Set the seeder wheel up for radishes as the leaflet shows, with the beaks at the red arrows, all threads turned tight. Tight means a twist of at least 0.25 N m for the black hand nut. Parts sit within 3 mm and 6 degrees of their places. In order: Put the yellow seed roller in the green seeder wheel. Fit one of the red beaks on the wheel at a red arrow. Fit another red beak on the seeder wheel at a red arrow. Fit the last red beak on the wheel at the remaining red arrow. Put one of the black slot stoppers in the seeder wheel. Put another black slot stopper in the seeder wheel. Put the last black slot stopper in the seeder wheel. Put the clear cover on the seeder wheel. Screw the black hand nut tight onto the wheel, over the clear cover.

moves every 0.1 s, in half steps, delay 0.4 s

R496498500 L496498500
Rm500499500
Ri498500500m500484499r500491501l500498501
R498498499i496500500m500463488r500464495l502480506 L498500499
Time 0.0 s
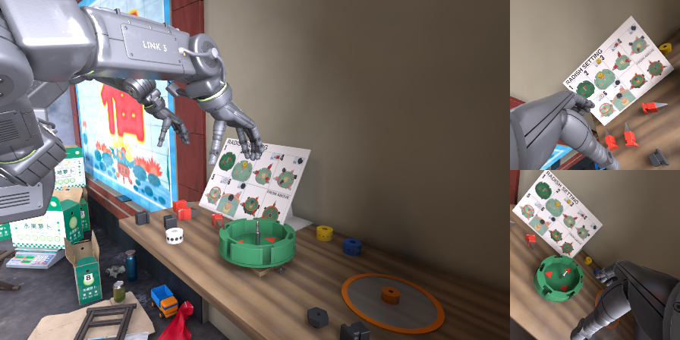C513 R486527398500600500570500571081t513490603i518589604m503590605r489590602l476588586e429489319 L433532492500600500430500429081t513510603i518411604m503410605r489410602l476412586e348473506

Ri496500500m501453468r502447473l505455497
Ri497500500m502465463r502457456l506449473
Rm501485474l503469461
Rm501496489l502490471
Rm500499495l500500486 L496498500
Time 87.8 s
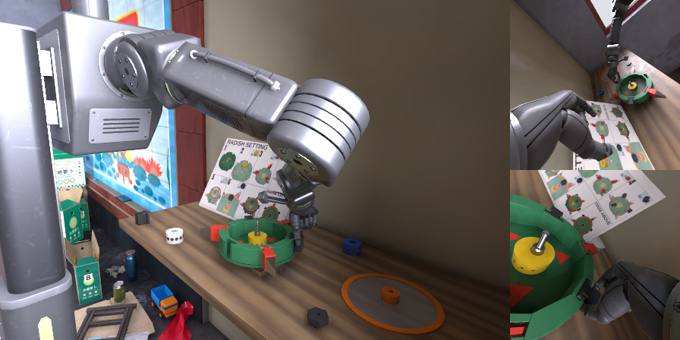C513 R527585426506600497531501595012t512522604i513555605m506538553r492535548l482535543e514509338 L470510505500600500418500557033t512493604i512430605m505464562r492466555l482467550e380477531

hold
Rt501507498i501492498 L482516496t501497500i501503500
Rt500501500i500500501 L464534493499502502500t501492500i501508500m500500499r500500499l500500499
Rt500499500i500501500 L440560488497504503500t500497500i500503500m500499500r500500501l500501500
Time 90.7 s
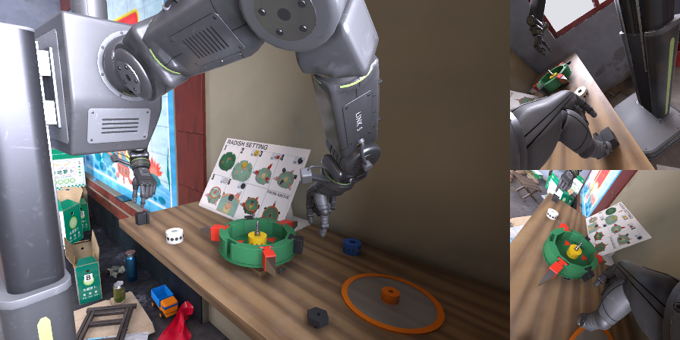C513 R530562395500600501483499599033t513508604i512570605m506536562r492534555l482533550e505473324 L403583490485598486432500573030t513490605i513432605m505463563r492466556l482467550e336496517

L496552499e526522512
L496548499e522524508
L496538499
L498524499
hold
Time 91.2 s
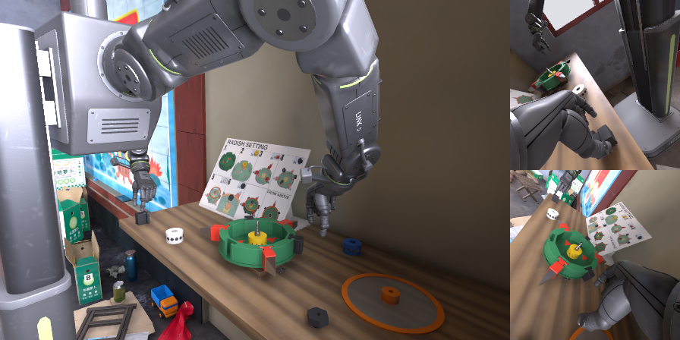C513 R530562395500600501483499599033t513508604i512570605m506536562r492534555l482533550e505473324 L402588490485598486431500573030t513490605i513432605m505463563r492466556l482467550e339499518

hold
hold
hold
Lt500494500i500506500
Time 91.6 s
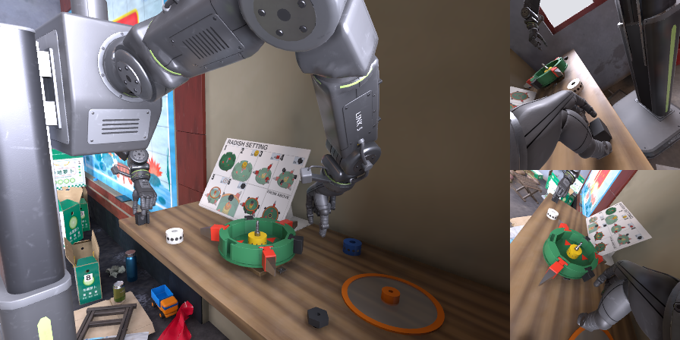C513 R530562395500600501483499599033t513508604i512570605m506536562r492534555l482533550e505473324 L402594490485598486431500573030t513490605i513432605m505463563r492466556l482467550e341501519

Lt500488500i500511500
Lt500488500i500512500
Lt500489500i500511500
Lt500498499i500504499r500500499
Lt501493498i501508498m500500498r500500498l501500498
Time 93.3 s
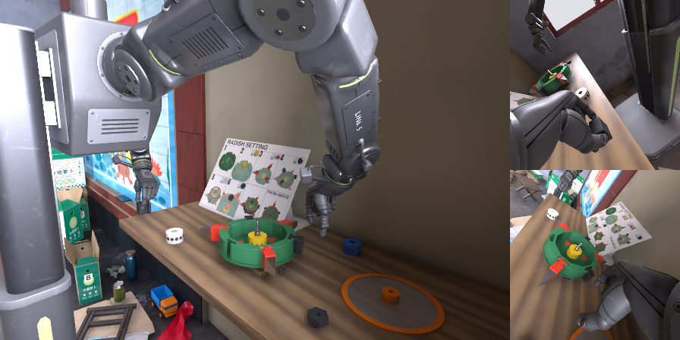C513 R530562395500600501483499599033t513508604i512570605m506536562r492534555l482533550e505473324 L409581484485598486431500573011t513478604i513445605m505463556r492466550l482467545e341498519

L609484391498502499500
L610482389m500499499r500499499l500499499
L610482389498500499500
L611482392498500499500
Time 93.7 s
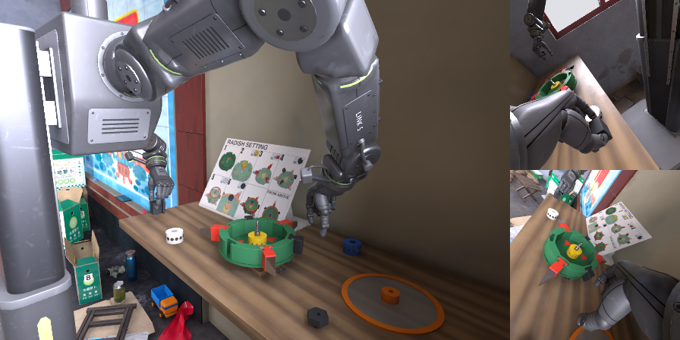C513 R530562395500600500483500599033t513508604i512570605m506536562r492534555l482533550e505473324 L426577468483598486432499573011t513478604i513445605m505463554r492466548l482466544e360506526

L611484392e656546460
L611484392498500499500e654536449
L611482392498500499500
L611482392
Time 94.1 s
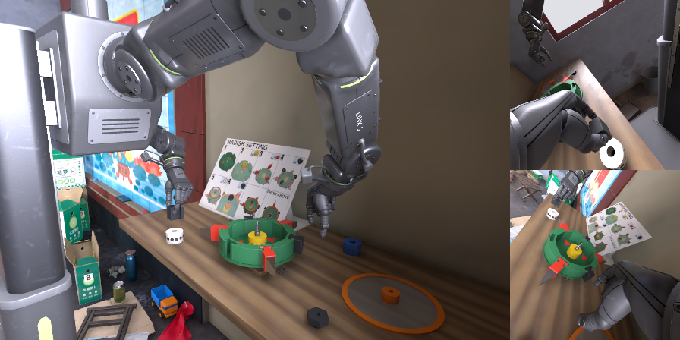C513 R530562395500600500483499599033t513508604i512570605m506536562r492534555l482533550e505473324 L444574450482597485433499574012t513478604i513445605m505462553r492465547l482465543e385515525

L608484395498500499500
L600490403
L585498416498500499500
L564506437
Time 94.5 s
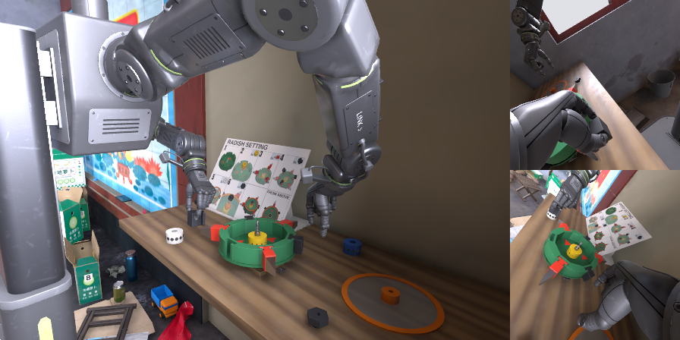C513 R530562395500600500483499599033t513508604i512570605m506536562r492534555l482533550e505473324 L463572433482597485433499574012t513478604i513445605m505462553r492465547l482465543e409521516

L541512458
L521514478
L508510490
hold
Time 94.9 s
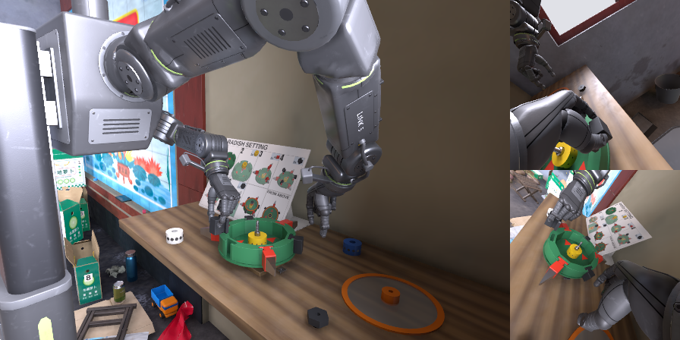C513 R530562395500600501483499599033t513508604i512570605m506536562r492534555l482533550e505472324 L477571419481597484433499575012t513478604i513445605m505462553r492465547l482465543e425523503

hold
hold
hold
L494502498502498494500
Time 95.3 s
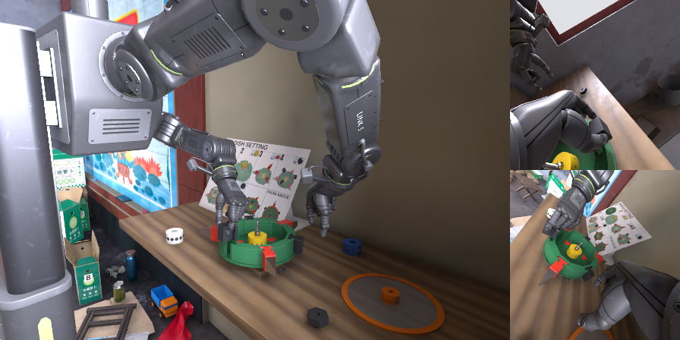C513 R530562395500600501483499599033t513508604i512570605m506536562r492534555l482533550e505472324 L480573416482597484433500575012t513478604i513445605m505462553r492465547l482465543e428524500

L493502495504496491500
L493504495504496491500
L494504498
L496506499
L498510499
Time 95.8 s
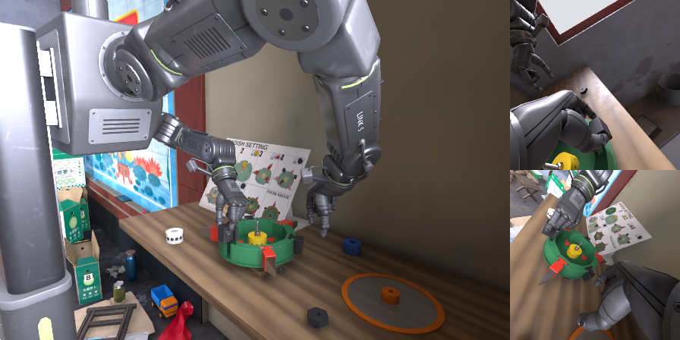C513 R530562395500600501483499599033t513508604i512570605m506536562r492534555l482533550e505473324 L480573416484598485433500574012t513478604i513445605m505462553r492465547l482465543e427525500

L498514499
L497518501e501502498
L496514500
hold
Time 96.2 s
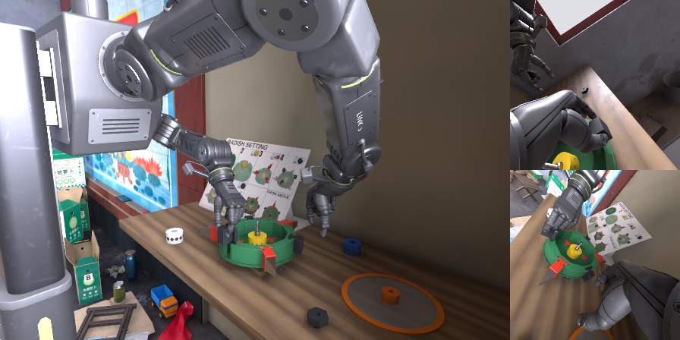C513 R530562395500600501483499599033t513508604i512570605m506536562r492534555l482533550e505473324 L480575415486598485432501573012t513478604i513445605m505462553r492465547l482465543e427526499

R498498499
hold
hold
hold
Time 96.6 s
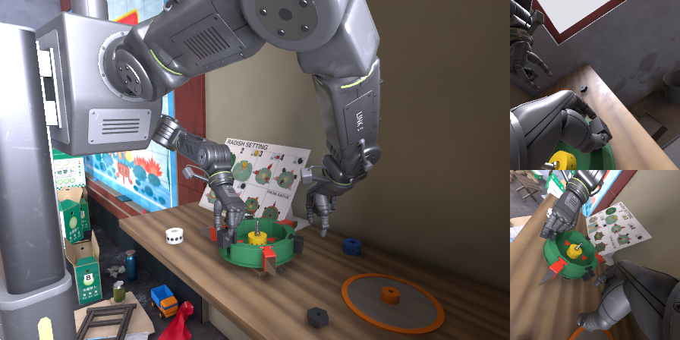C513 R530562395500600501483499599033t513508604i512570605m506536562r492534555l482533550e505473324 L480577416486598485432501573012t513478604i514445605m505462553r492465547l482465543e427526499

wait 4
L497508501
L497518501
L498528499501500498500
L496534499501500496500
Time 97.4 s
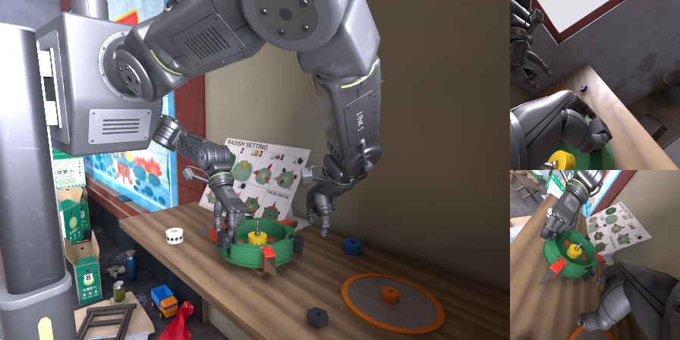C513 R530562395500600501483499599033t513508604i512570605m506536562r492534555l482533550e505472324 L480577416486598485432501573012t513478604i514445605m505462553r492465547l482465543e427526499

L496532499502500494500
L496528499504500495500
L498520499
L496512499
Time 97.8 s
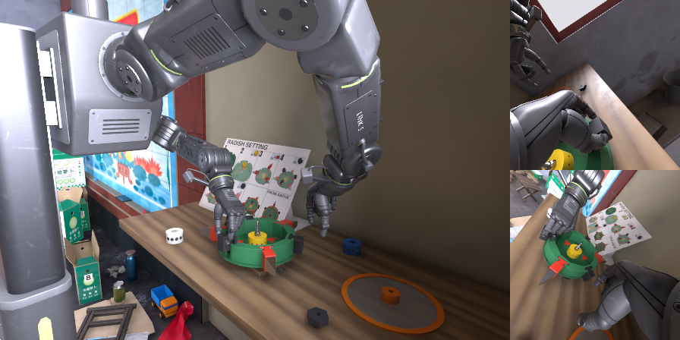C513 R530562395500600501483499599033t513508604i512570605m506536562r492534555l482533550e505472324 L480580416487598486432502573012t513478604i514445605m505462553r492465547l482465543e426528498

L496506499
hold
hold
R516510497t500498501i500503500 Lt501488497i501510497r500499500
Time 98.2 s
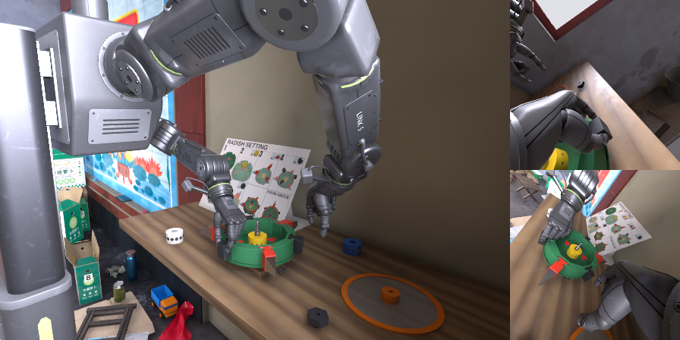C513 R530562395500600501483499599033t513508604i512570605m506536562r492534555l482533550e505472324 L480585415489599487432502573012t513478604i514445605m505462553r492465547l482465543e425530497

R538524495500504500500 Lt500496499i500504499
R570544490500508500500t500498500 Lt500501500i500499500r500501500
R595560486498512499500 Lt500502500r500501500
R614572485499514497500 Lt500502500i500499500
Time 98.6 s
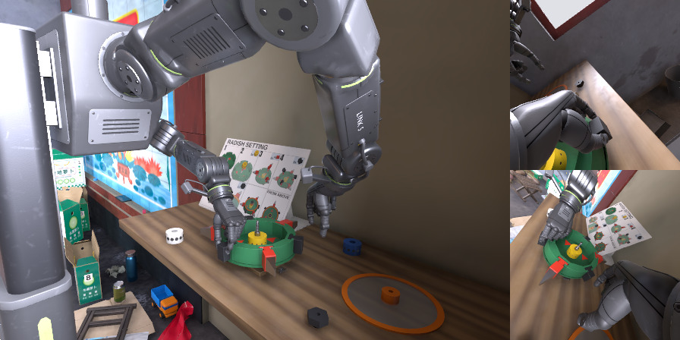C513 R530562395500600501483499599033t513508604i512570605m506536562r492534555l482533550e505473324 L480585415489599487432502573012t513478604i513445605m505462553r492465547l482465543e425530497

R626578483499516497500 Lt500502500i500498500
R626578483499518497500 Lt500505500i500494500m500500501r500500501l500500501
R617574484499516497500 L497496501t500510500i500488500m500501505r500502502l500501503
R597560487499514497500 L497478501t500510500i500489500m500502506r500501505
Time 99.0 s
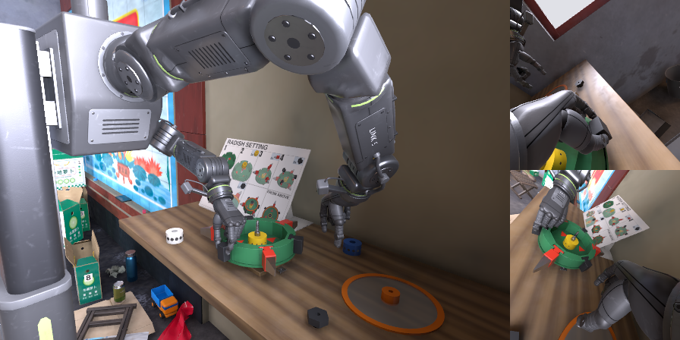C513 R542569394499600500487500599037t513505604i512573605m506536562r492534555l482533550e510483327 L480585415489599487432502573015t513480604i513443605m505462553r492465547l482465543e425530497

R574546489 L496456505m500501506r500501503l501501504
R548530492499506497500 L490436520m500500505r500500502l500500503
R526516495 L483426545501498498500r500499503
R511506498 L474436582503494497500r500499503
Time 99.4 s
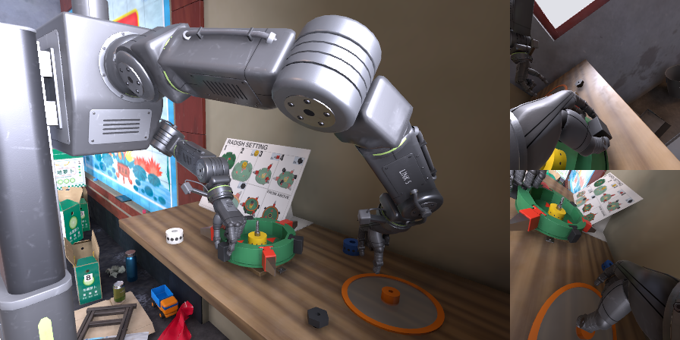C513 R563582391499600500496500600037t512505604i512573605m506536562r492534555l482533550e516498335 L480585415489599487432502573026t513487604i513435605m505463556r492466549l482466544e425530497

L465450611504492495500r500499503l500500501
L458466629506490496500r500500502e418452587
L457472638507490494500l501501502e406448585
L456476641508488495500
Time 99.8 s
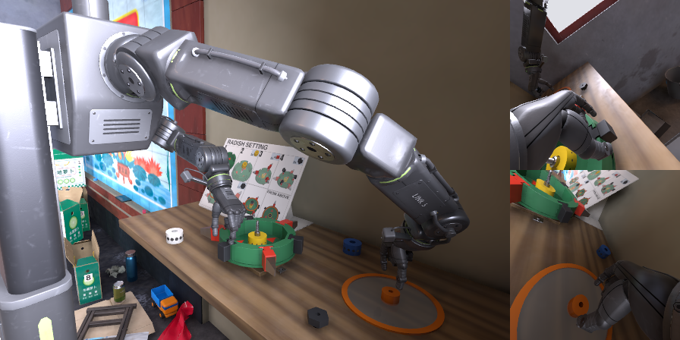C513 R571587390500600500499500600037t512505604i512573605m506536562r492534555l482533550e517504340 L479575420490599488431502573033t513492604i513430605m505464562r492466553l482466548e423525504

L456478641508488495500
L454478641508486495500
L453478643508486496500
L453478643510486497500
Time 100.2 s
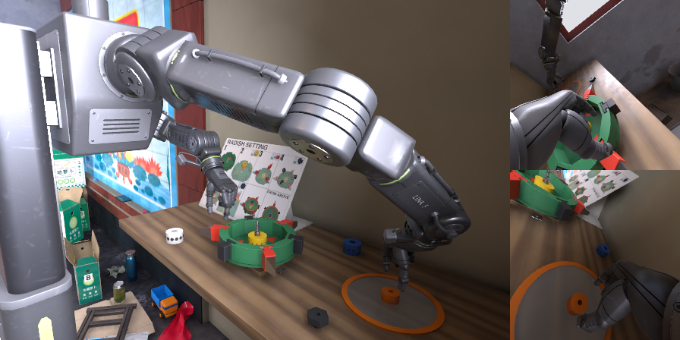C513 R571587390500600500499500600037t512505604i512573605m506536562r492534555l482533550e517504340 L473570440494599490428502569033t513492604i513430605m505464562r492466555l482467549e408517518

L456478641510488497500
L459480632508490496500
L463482621506492496500
L470486598505494498500e438466507
